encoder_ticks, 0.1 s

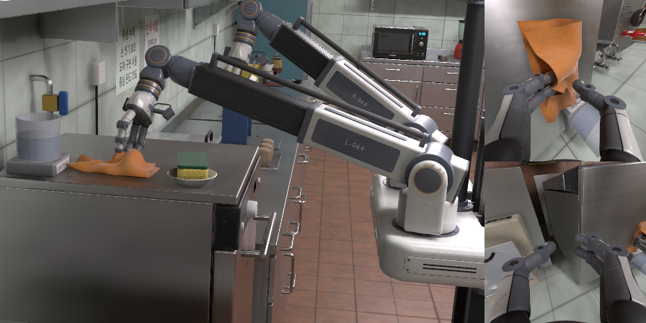R joints 17 121 149 25 -115 -90, 560 -226 1284, 17 34 -92, 6 93 36, 28, tips 0 -23 146, 12 22 147, -12 22 147. L joints -12 106 264 -40 -98 -99, 745 188 1212, 20 61 -76, 13 76 64, 24, tips 0 20 145, 12 -21 147, -12 -21 147. Torso joints 704. Camera 293 1806 1632, 11 -96 -25, -99 -12 4
2238,3429,149,2330,741,1030,28,0,-23,146,12,22,147,-12,22,147,1917,3251,264,1589,932,924,24,0,20,145,12,-21,147,-12,-21,147,704

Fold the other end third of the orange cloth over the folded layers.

2238,3429,149,2330,741,1030,28,0,-24,146,12,21,147,-12,22,147,1917,3251,264,1589,932,924,29,0,24,146,12,-22,147,-12,-23,147,704
